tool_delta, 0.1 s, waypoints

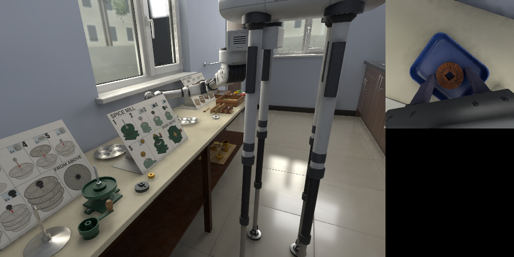R -334 494 1285, -25 97 -2, -7 0 100, 66. Base. Camera 515, -2 36 93, 100 6 0

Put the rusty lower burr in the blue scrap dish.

R500500498500500500500 B500500500
